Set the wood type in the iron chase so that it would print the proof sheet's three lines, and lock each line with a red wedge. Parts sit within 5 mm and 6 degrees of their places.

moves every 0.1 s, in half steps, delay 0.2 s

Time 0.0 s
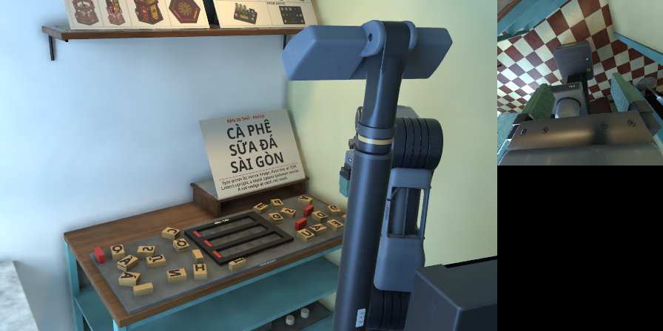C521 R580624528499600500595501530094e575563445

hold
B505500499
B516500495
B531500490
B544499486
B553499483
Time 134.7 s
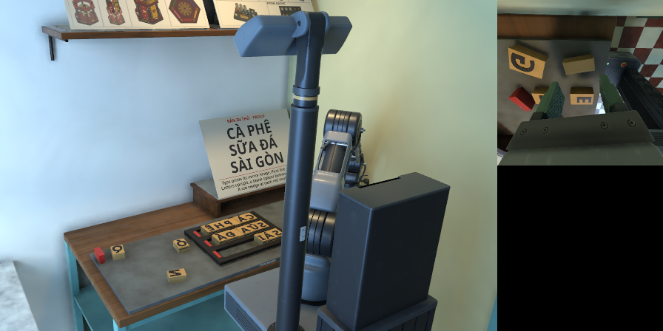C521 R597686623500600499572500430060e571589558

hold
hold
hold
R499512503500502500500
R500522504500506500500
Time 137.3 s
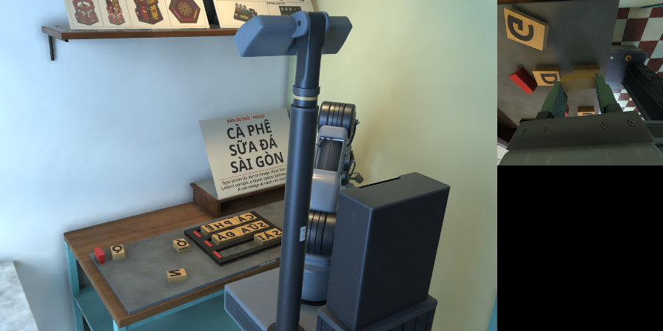C521 R579681613500600501567501426049e560576547

R389498440501506502500
R389500440501504502500
R387500440502504504500
R390502443502506504500
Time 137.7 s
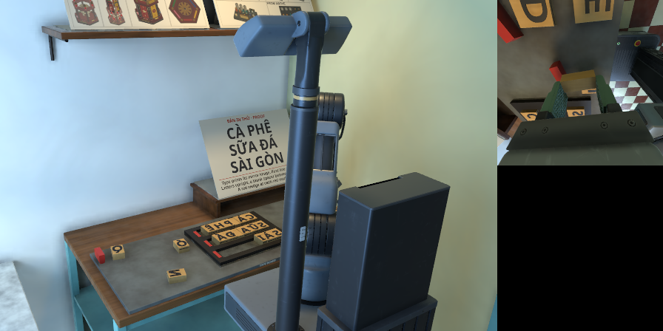C521 R555680600499600503564503423049e550570537

R391504441502506504500
R389506440502506504500
R392506443502506504500
R402510450502504504500
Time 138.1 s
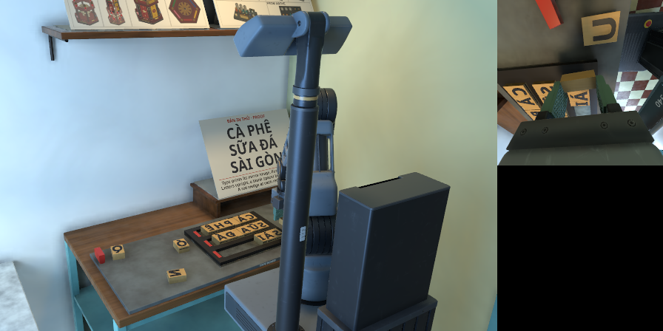C521 R534680588498600505561505421049e544567530

R420512457502504504500
R448518474
R473524487
R490522497
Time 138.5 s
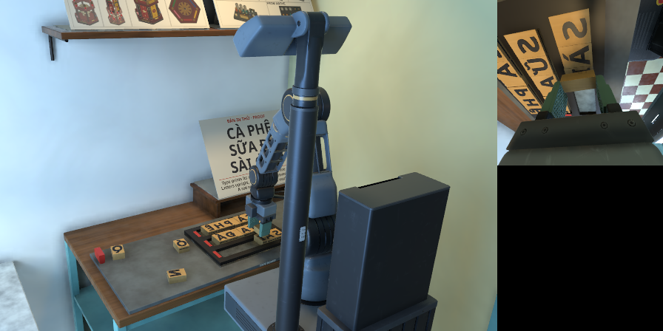C521 R512683576496600506557507418049e537566526

R496516500
R498508501
hold
hold
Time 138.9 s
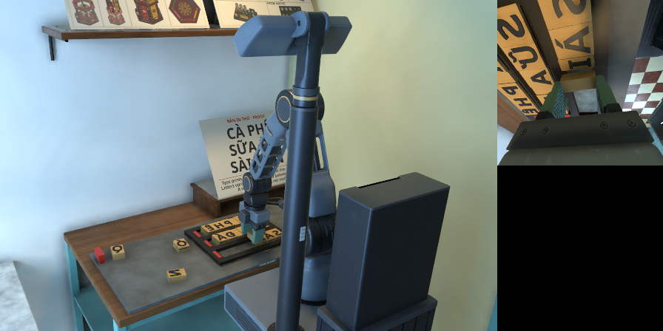C521 R510687575496600506557507418049e535568529

hold
hold
R502502499498502501500
R502506499
R502508499
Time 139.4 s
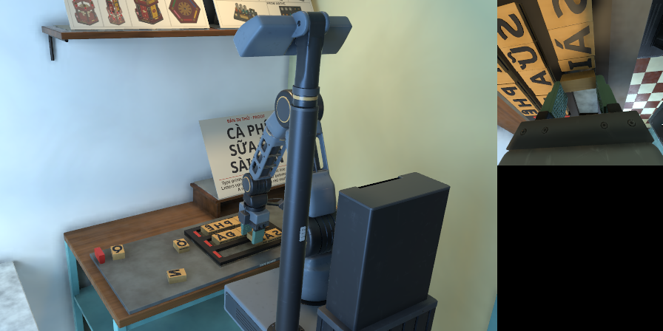C521 R510687575496600506557507418049e535568529

R502506499500502500500
R504506498497502499500
R503508501494500496500
R503510501493500494500
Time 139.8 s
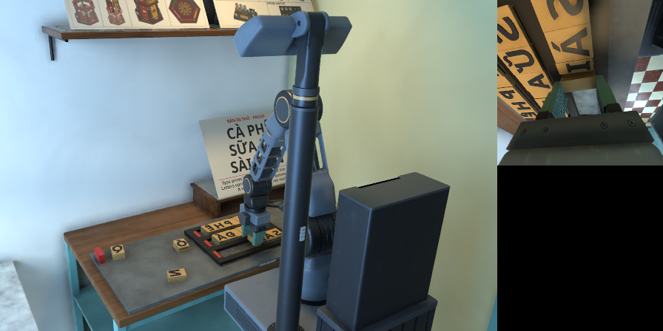C521 R510689575496600505556507417049e534568530

R503510503494500496500
R503510503494500496500
R503508503
hold
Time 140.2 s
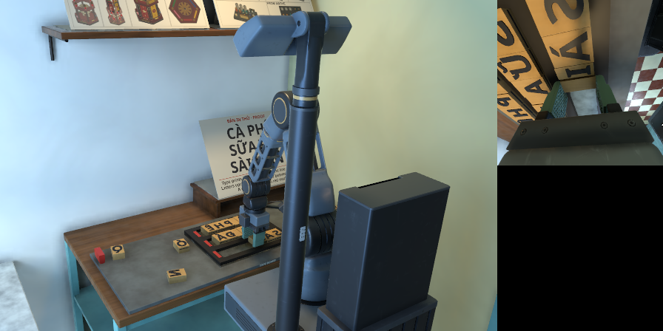C521 R511691575499600500556500417049e533570534

hold
R501500502500500500511
hold
hold
hold
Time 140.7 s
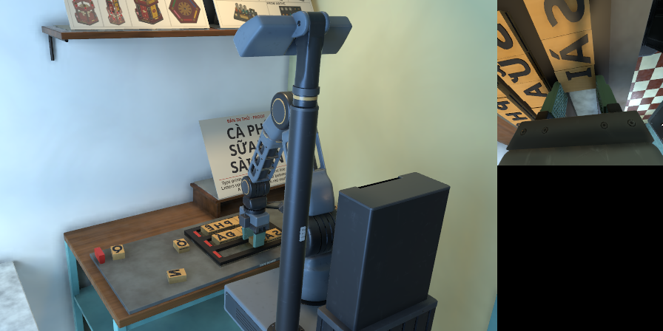C521 R511691576500600499556499417049e533570535

hold
hold
R500498500
R500486500
R502476499
